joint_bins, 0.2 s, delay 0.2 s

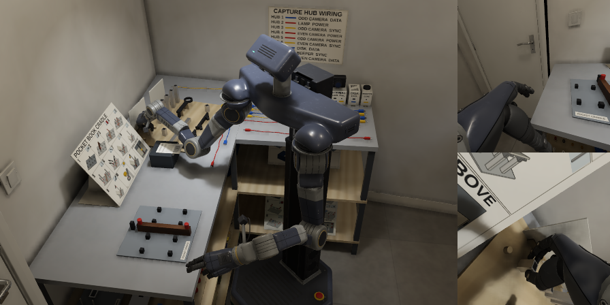R joints 58 44 24 62 -23 -58 -33, 236 -797 44, -38 -27 -88, 57 -82 0, 16, tips 15 32 124, 24 64 125, 7 62 125, -10 41 65, -21 39 59. L joints 52 17 -36 105 56 -74 -8, 502 174 117, 15 -57 -80, -95 15 -28, 96, tips 15 12 123, 23 -106 124, 6 -106 125, -10 -40 66, -21 -39 60. Torso joints 557. Base. Camera 925 1011 1260, -44 -67 -60, -82 57 -5

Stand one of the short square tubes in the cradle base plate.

128 130 128 131 128 123 127 1 128 128 128 128 127 128 128 127 128 128 128 127 128 128 127 128 128 128 128 128 128 128 255 128 128 128 128 128 128 128 128 128 128 128 128 128 128 128 128 128 128 128
